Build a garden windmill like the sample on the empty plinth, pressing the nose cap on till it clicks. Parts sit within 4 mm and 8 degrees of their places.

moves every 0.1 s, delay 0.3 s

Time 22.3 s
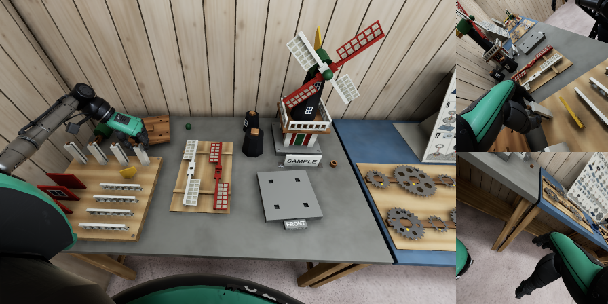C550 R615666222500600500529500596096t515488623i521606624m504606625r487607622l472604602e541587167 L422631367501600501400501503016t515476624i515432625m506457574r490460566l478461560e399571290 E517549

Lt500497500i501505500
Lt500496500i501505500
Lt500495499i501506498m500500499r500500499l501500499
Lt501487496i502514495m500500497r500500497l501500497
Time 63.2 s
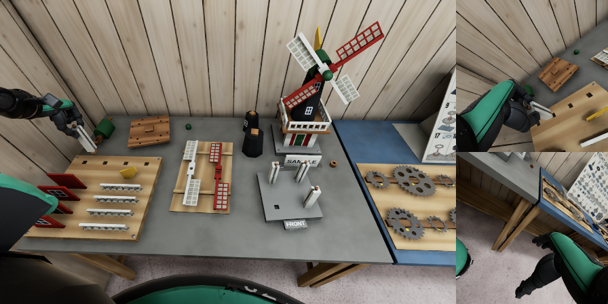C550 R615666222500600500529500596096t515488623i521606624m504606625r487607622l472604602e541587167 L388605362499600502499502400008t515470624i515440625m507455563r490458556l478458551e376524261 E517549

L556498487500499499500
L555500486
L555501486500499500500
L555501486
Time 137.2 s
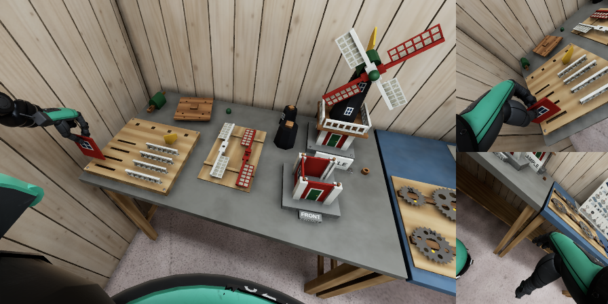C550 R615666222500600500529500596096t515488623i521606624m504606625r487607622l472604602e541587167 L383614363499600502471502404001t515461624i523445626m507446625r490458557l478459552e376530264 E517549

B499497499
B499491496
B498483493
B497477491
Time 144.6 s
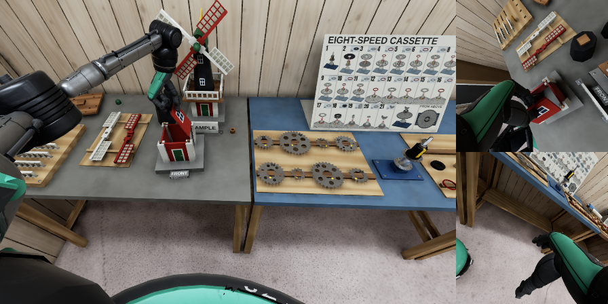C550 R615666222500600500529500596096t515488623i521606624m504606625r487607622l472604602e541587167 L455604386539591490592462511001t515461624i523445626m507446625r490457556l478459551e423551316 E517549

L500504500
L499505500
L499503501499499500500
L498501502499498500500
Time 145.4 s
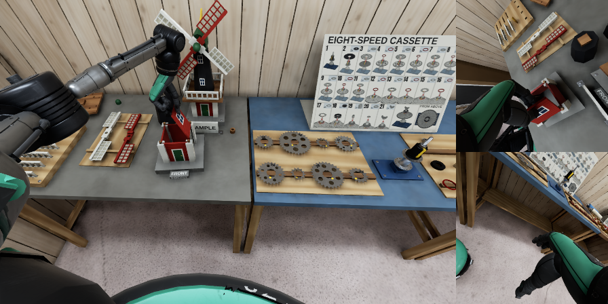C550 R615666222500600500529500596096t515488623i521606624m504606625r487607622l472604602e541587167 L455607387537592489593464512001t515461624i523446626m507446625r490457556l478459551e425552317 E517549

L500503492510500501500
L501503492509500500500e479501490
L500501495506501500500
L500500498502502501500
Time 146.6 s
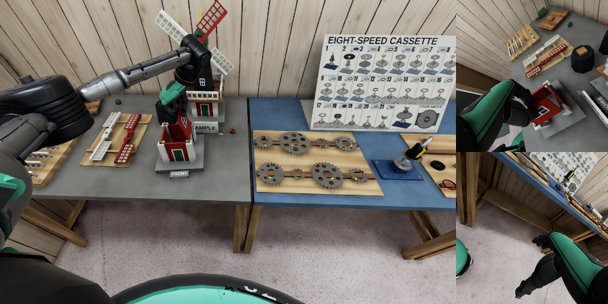C550 R615666222500600500529500596096t515488623i521606624m504606625r487607622l472604602e541587167 L461607384510600501599490505000t515461624i524446626m507446625r490457556l478459551e427553317 E517549

Li497509496m499510495
L499500499501500500500
hold
hold
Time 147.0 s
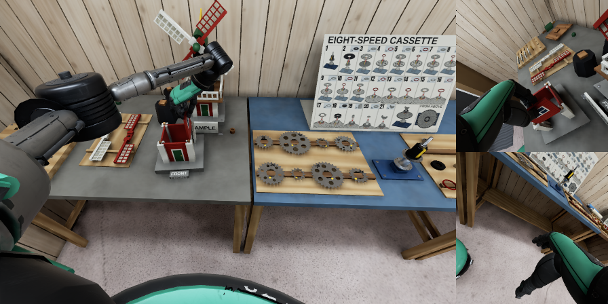C550 R615666222500600500529500596096t515488623i521606624m504606625r487607622l472604602e541587167 L464608384495600500600505505000t515461624i525446626m506446625r490457556l478459551e439553320 E517549

hold
hold
L500499500
L500503500
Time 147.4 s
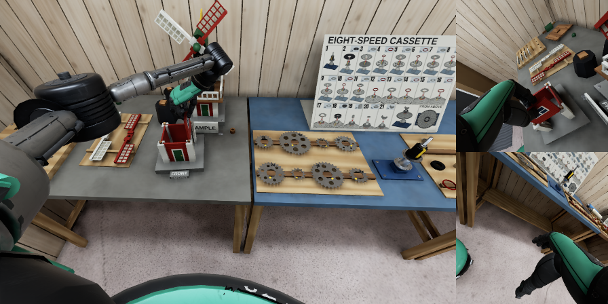C550 R615666222500600500529500596096t515488623i521606624m504606625r487607622l472604602e541587167 L464608384495600501600505505001t515461624i524445625m505446625r490457556l478459551e439553320 E517549

L501511501499500502500
L502519501
L502525500i498511496m500509495
L500529500500501501500
L499531500
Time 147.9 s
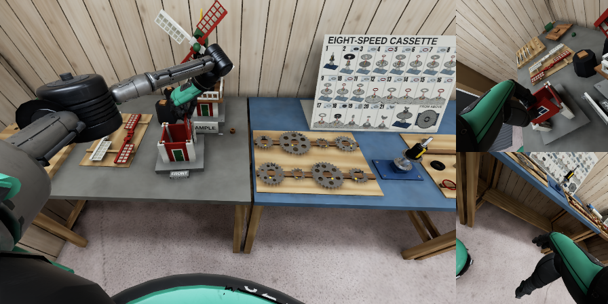C550 R615666222500600500529500596096t515488623i521606624m504606625r487607622l472604602e541587167 L464610384494600500600506505001t515461624i524445625m505446625r490457556l478459551e440554320 E517549

L500529499
L500523500
L500517500
L500513500
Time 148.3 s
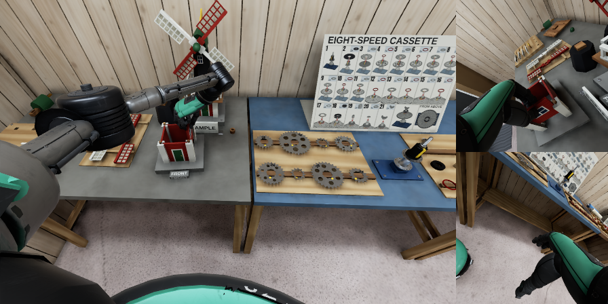C550 R615666222500600500529500596096t515488623i521606624m504606625r487607622l472604602e541587167 L464622384493600499600507504001t515461624i525446626m505445625r490457556l478459551e445558319 E517549

L500509500
hold
hold
L500500500
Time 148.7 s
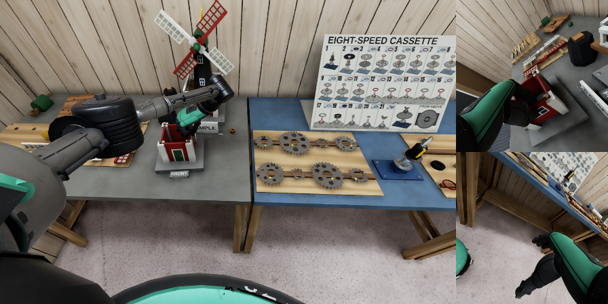C550 R615666222500600500529500596096t515488623i521606624m504606625r487607622l472604602e541587167 L464630384493600499600507504001t515461624i525446626m505445625r490457556l478459551e448562317 E517549

hold
Lt501490497i498506498m500505498
Lt500501500i500501500m500501500
Li500499500m500499500
Lt500501500i500498500m500498500
Lt500501500i500497500m500497500
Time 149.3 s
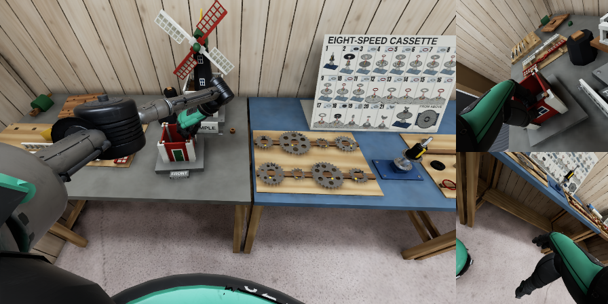C550 R615666222500600500529500596096t515488623i521606624m504606625r487607622l472604602e541587167 L464631384493600500600507504001t515462624i524445626m505445626r490457556l478459551e448562317 E517549

Lt500502500i500497500m500497500
Lt500507500i500493500m500494500r500501502l500501502
Lt500505500r500502506l501502505
Lt500504500i499496500m501496500l500501504
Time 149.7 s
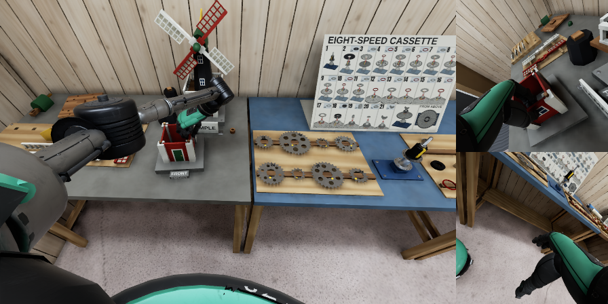C550 R615666222500600500529500596096t515488623i521606624m504606625r487607622l472604602e541587167 L464631384493600500600507504006t515464625i525443626m505443626r490457556l478459551e448562317 E517549

hold
Lr500500502l500500502
Lr500500502
L500495500t501496499i500503499m500502499r500500504l501501503e497495502
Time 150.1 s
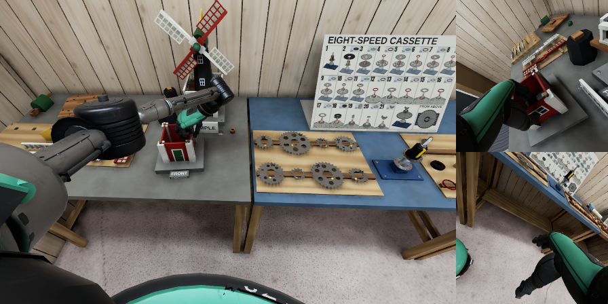C550 R615666222500600500529500596096t515488623i521606624m504606625r487607622l472604602e541587167 L464631384493600500600507504018t515469624i524436626m506437626r490459562l478460556e448562317 E517549

L501487500t501491498i500506498m500504498r500500501l501500501e494492503
L501480500t500497499i500503499m500502499r500500502l501500502e491491503
L501475500t500493498i499504499m500504499r500500499l500500499e491490503
L500470500t501489496i499505498m500506498r500500497l500500497
L501466500t501488496i499506498r500500497l501500497
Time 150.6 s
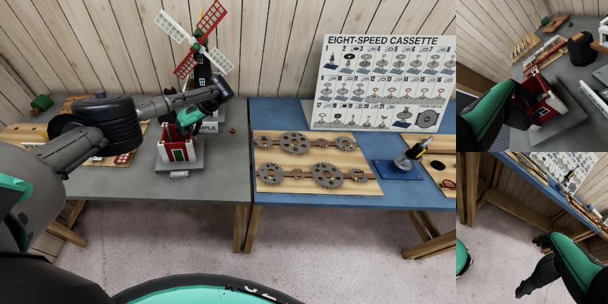C550 R615666222500600500529500596096t515488623i521606624m504606625r487607622l472604602e541587167 L465629384493600500600507504012t515466624i524439625m506438625r490460565l479461558e447560318 E517549

L500468500t499508503i501496502m500497502r500500502l500500502
L500474500t499512504r500500502l500500503
L500484500m500495502r500500502l500500502
L500493500r500500501l500500501
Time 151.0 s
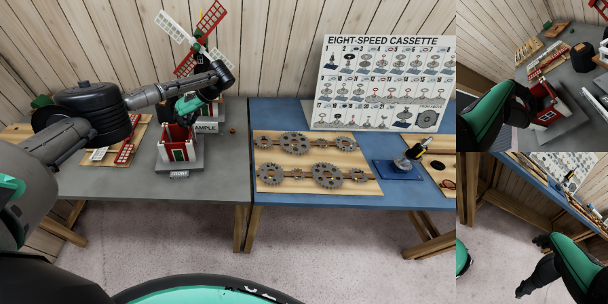C550 R615666222500600500529500596096t515488623i521606624m504606625r487607622l472604602e541587167 L465618384493600500600507504000t516457621i523444623m506444623r490460563l479461557e443556319 E517549

hold
Lr500500501
hold
B500501500
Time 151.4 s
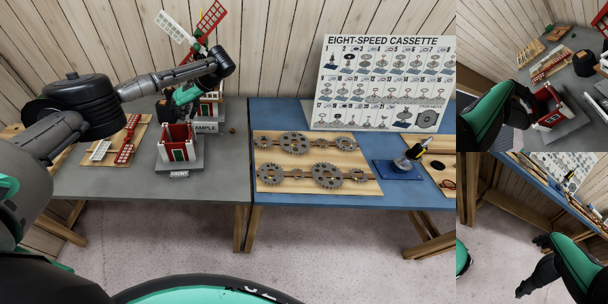C550 R615666222500600500529500596096t515488623i521606624m504606625r487607622l472604602e541587167 L465609384493600500600507504013t515467624i524439626m506439625r490460565l479461559e441553320 E517549

B500506500
B500512500
L498501501500500499500 B501518500
B501525500
B501531500
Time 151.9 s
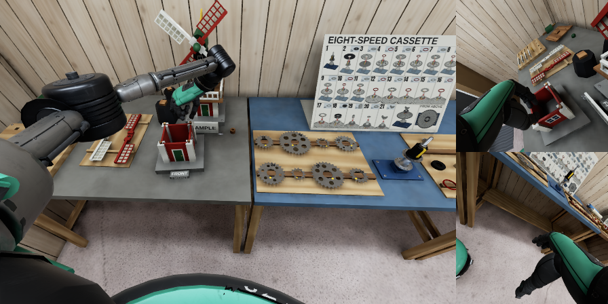C550 R614666223500600500529500596096t515488623i521606624m504606625r487607622l472604602e540587167 L465609384492600500600508504013t515467624i524439626m506439625r490460566l478461559e440553320 E517549

B501536500
B501541500
B501546500
B502550500
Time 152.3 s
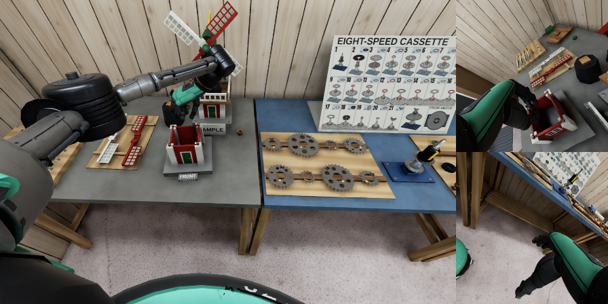C550 R615666222499600500529500596096t515488623i521606624m504606625r487607622l472604602e539587167 L465609384493600500600507504013t515467624i524439626m506439625r490460566l478461559e439553321 E517549

B502554500
B502557499
B501559499
B502560500
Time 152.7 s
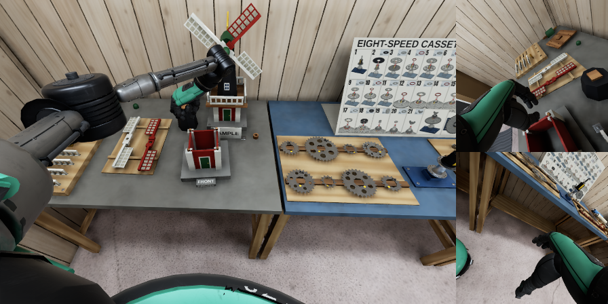C550 R615666223500600500529500596096t515488623i521606624m504606625r487607622l472604602e541587167 L465609385493600500600507504013t515467624i524439626m506439625r490460566l478461559e441553320 E517549

B502561500
B502561500
B501560500
B502558500
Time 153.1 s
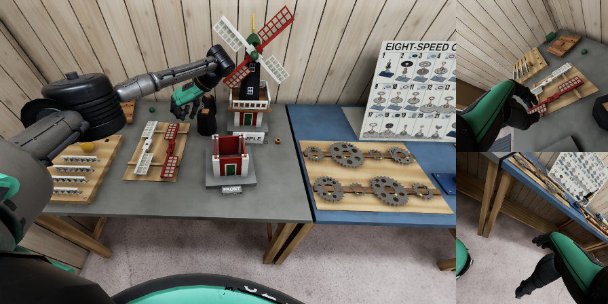C550 R615666222500600500529500596096t515488623i521606624m504606625r487607622l472604602e538587168 L465609384493600500600507504013t515467624i524439626m506439625r490460566l478461559e438553321 E517549

B502556500
B501554500
B501550500
B501546500
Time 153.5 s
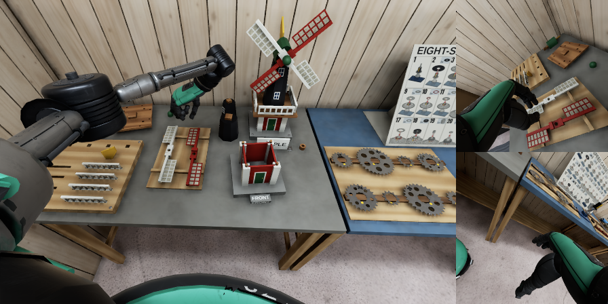C550 R615666222500600500529500596096t515488623i521606624m504606625r487607622l472604602e539587167 L465609384493600500600507504013t515467624i524439626m506439625r490460566l478461559e439553321 E517549

B501541500
B501536500
B501530500
B501525500
